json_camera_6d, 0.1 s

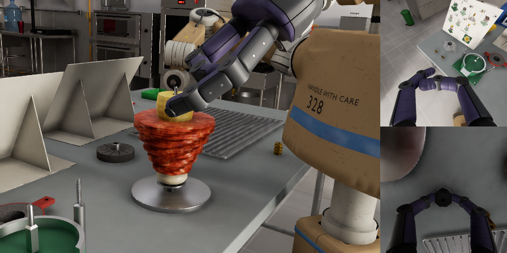R -50 96 1119, -5 96 28, -71 -23 67, 29, tips 0 -24 145, 0 22 146. L -14 -27 328, -76 65 -3, -28 -28 92, 0, tips 0 -29 105, 0 -25 146. Base. Camera 1267, 6 -96 -27
{"right": {"position": [-0.050, 0.096, 1.119], "rotation": [-0.707, 0.160, -0.689, -0.705, -0.233, 0.670], "gripper": 0.029, "thumb": [0.000, -0.024, 0.145], "index": [0.000, 0.022, 0.146]}, "left": {"position": [-0.014, -0.027, 0.328], "rotation": [-0.585, -0.706, -0.399, -0.282, -0.284, 0.916], "gripper": 0.000, "thumb": [0.000, -0.029, 0.105], "index": [0.000, -0.025, 0.146]}, "base": [0.000, 0.000, 0.000]}

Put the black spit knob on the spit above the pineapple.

{"right": {"position": [-0.050, 0.096, 1.119], "rotation": [-0.707, 0.160, -0.689, -0.705, -0.233, 0.670], "gripper": 0.014, "thumb": [0.000, 0.004, 0.132], "index": [0.000, -0.017, 0.125]}, "left": {"position": [-0.014, -0.028, 0.328], "rotation": [-0.584, -0.706, -0.400, -0.282, -0.286, 0.916], "gripper": 0.000, "thumb": [0.000, -0.029, 0.104], "index": [0.000, -0.025, 0.146]}, "base": [0.000, 0.000, 0.000]}
